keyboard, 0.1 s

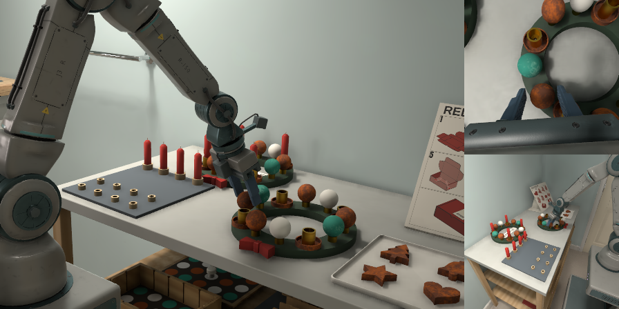R 48 428 1152, 33 92 23, 58 0 -81, 52. Base. Camera 491, 1 28 96, 100 -3 0

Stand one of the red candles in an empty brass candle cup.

> a5 r17 w9 k1 j1 x4
